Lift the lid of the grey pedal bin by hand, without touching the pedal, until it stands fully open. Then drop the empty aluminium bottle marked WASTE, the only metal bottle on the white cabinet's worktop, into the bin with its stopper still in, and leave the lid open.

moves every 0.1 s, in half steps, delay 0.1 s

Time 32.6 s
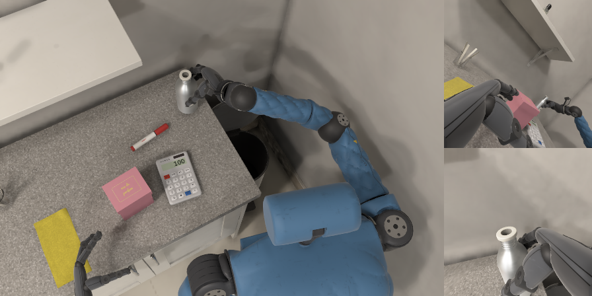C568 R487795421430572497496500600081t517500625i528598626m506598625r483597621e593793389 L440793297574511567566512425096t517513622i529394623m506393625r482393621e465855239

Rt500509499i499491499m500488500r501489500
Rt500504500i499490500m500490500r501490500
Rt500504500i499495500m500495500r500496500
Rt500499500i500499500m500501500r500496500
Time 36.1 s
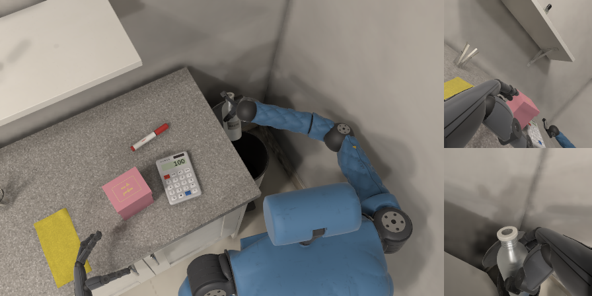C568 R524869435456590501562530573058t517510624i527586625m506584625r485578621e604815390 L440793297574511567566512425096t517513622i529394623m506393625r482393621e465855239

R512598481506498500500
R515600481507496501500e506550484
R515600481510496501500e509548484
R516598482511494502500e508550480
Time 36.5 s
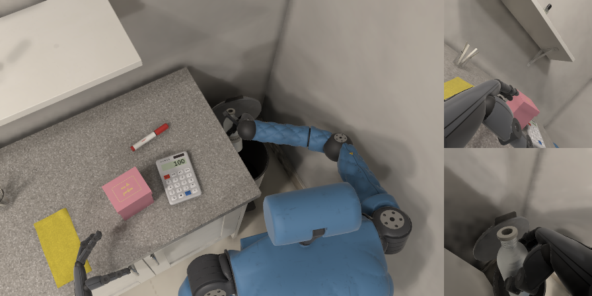C568 R527891431455589504560527575058t517510624i527586625m506584625r485578621e606827387 L440793297574511567565512425096t517513622i529394623m506393625r482393621e465855239

R518600484513492504500e509554476
R519598485516492504500e509552473
R521600484519490504500e506554470
R521598486520488505500e503552465
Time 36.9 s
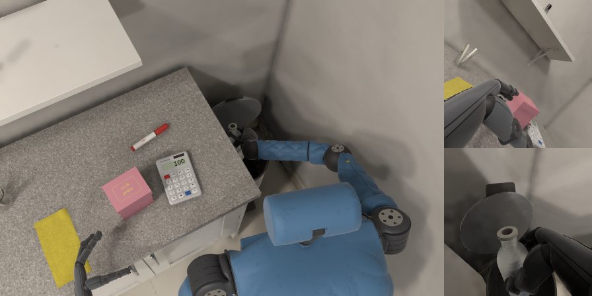C568 R531917428453587512554518582058t517510624i527586625m506584625r485578621e609841381 L440793297574511567566512425096t517513622i529394623m506393625r482393621e465855239

R522598488520488505500e494552459
R519596491519490506500e485558448
R517586494514492505500e477558443
R513572495511494502500e465546443
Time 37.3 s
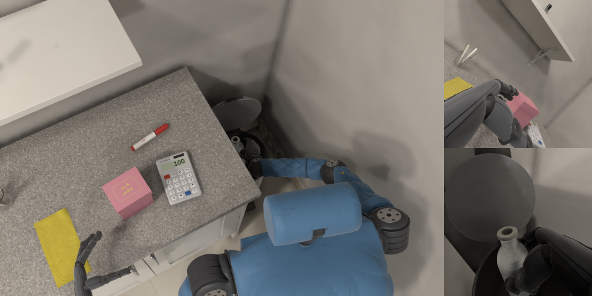C568 R534936426449584518547509588058t517510624i527586625m506584625r485578621e608850373 L440793297574511567566512425096t517513622i529394623m506393625r482393621e465855239

R508552497509498502500e458530451
R504536498504500501500e457518461
R503516500e471508476
Rt501518498
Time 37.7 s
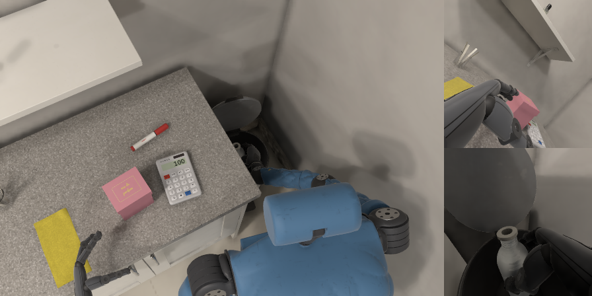C568 R536948426448583521545506589058t517510624i527586625m506584625r485578621e601858363 L440793297574511567566512425096t517513622i529394623m506393625r482393621e465855239

R503496500
hold
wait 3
R501494499
R501492499
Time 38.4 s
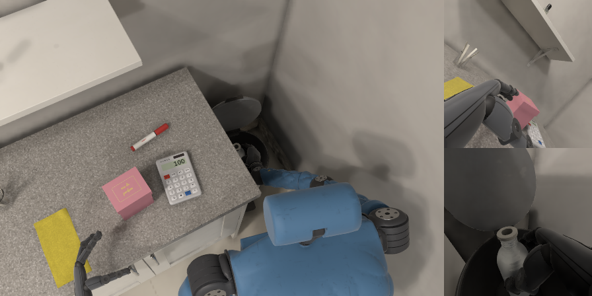C568 R536948426448583521545506589058t517510624i527586625m506584625r485578621e600858362 L440793297574511567565512425096t517513622i529394623m506393625r482393621e465855239

R501494499
hold
hold
Rt501509500i500495500m500497500
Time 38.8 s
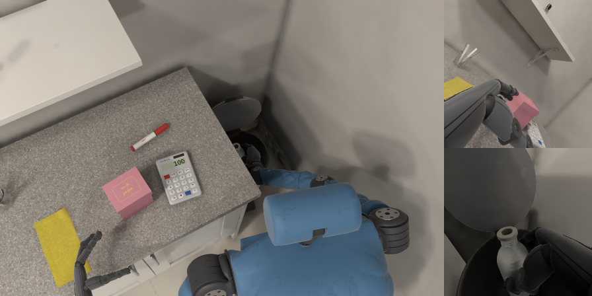C568 R535948426448583521545506589058t517510624i527586625m506584625r485578621e600858362 L440793297574511567566512425096t517513622i529394623m506393625r482393621e465855239

Rt500501500i500499500m500499500
Rt500499500i500501500m500501500r500501500
Rt500499500i500502500m500502500r500502500
Rt500498500i500502500m500503500r500503500
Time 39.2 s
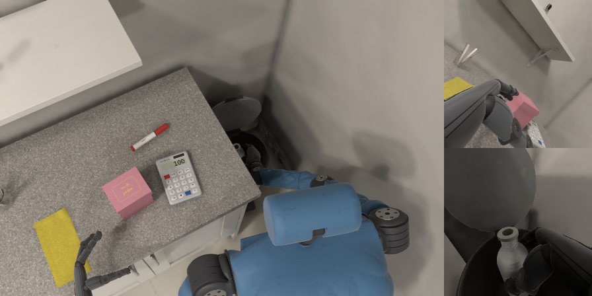C568 R536948426448583521545506589062t517508624i527587625m506586625r485579621e600858362 L440793297574511567566512425096t517513622i529394623m506393625r482393621e465855239

Rt500498500i500503500m500503500r500504500
Rt500491500i501508500m500508500r499513500
Rr499514500
Ri500504500
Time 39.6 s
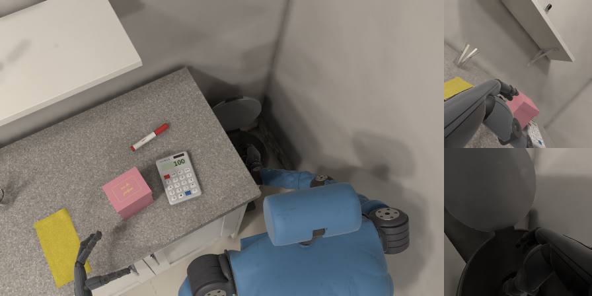C568 R535948426448583521545506589073t517503624i528593625m506591625r484588622e600858362 L440793297574511567566512425096t517513622i529394623m506393625r482393621e465855239

hold
R501484501t500494500i500504500m500506500r499506499
R499462504500504500500t500490499i501509500m500511500r499511500
R496438510500508500500t501490498i501510499m500512500r499511500
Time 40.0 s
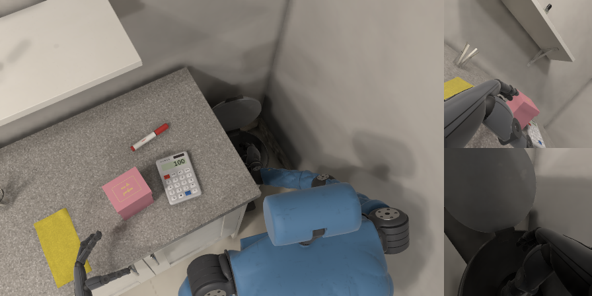C568 R536946426448583522546505589085t516495624i528598625m506597625r483597621e601858363 L440793297574511567566512425096t517513622i529394623m506393625r482393621e465855239

R495420512500510500500
R495412514500510500500e528472537
R493410513500512500500e518470536
R492408514501512499500t500499500e510470531
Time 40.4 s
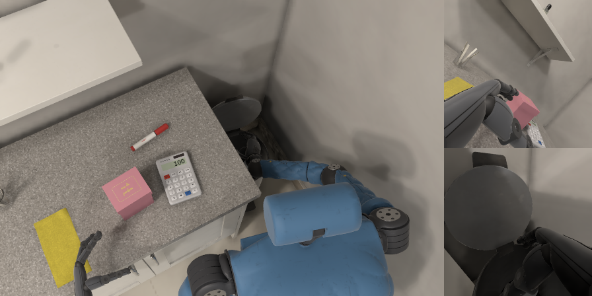C568 R534929429450583526552505585096t517488622i529606623m506607625r482607621e609854370 L440793297574511567565512425096t517513622i529394623m506393625r482393621e465855239

R492410514500510500500e505472527
R493418513501510501500e502474521
R495434509500508500500e498478517
R497458506500506500500
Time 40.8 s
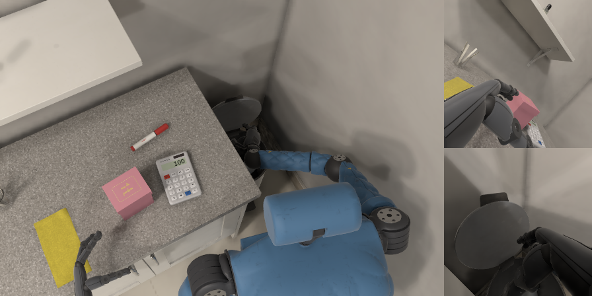C568 R532911432452583530559505580096t517487622i529606623m506607625r482607621e612848377 L440793297574511567565512425096t517513622i529394623m506393625r482393621e465855239

R500480503
hold
hold
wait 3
R503500500
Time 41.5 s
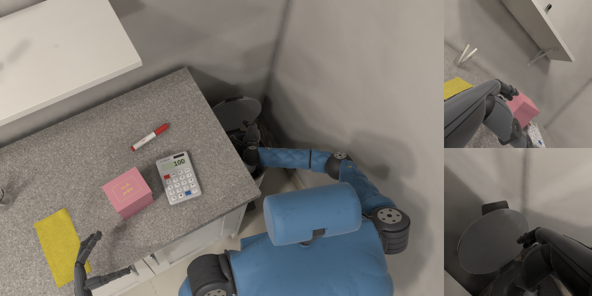C568 R532907433453583531561505579096t517487622i529606623m506607625r482607621e612846378 L440793297574511567566512425096t517513622i529394623m506393625r482393621e465855239

hold
hold
hold
hold
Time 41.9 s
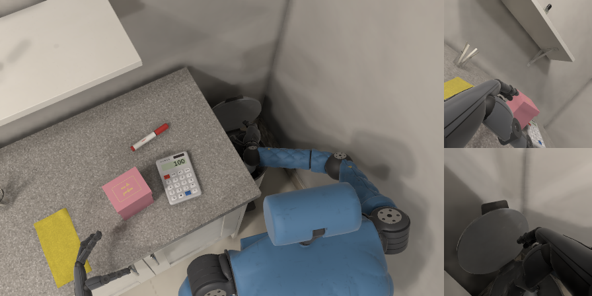C568 R532907433453583531561505579096t517487622i529606623m506607625r482607621e612846378 L440793297574511567566512425096t517513622i529394623m506393625r482393621e465855239

hold
hold
hold
hold
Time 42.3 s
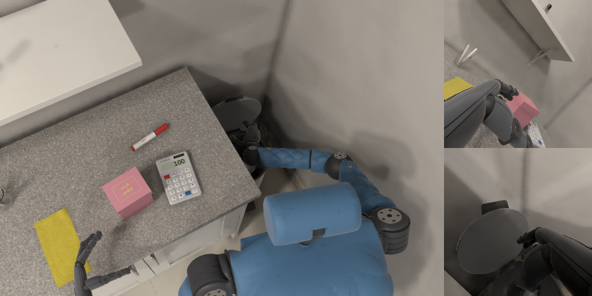C568 R532907433453583531561505579096t517487622i529606623m506607625r482607621e612846378 L440793297574511567566512425096t517513622i529394623m506393625r482393621e465855239

hold
hold
hold
hold
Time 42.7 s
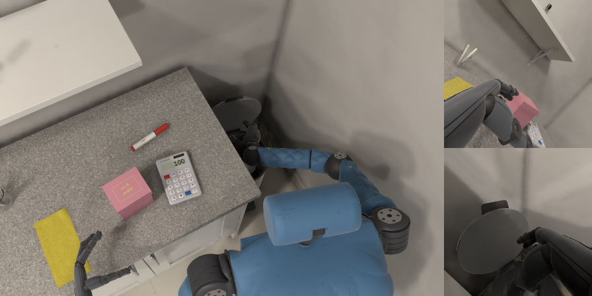C568 R532907433453583531561505579096t517487622i529606623m506607625r482607621e612846378 L440793297574511567566512425096t517513622i529394623m506393625r482393621e465855239

done
